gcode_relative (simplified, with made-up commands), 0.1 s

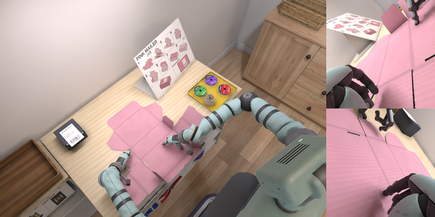R 491 -38 10, 0 0 -100, 88 48 0, 63, tips 13 -12 102, 12 89 103, 5 37 63. L 606 177 8, 13 -23 -97, -48 84 -26, 30, tips 12 -9 91, 13 -68 92, 6 -36 63. Base. Camera 179 330 1131, 39 -38 -84, -72 -69 -2

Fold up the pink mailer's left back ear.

T1 G91 G1 X0.0 Y0.0 Z0.0 A0.0 B0.0 C0.0 S48.2
T2 G91 G1 X-0.4 Y-3.2 Z11.0 A0.0 B0.0 C0.0 S28.6
T2 M100 (thumb) 0.2 -1.0 0.0
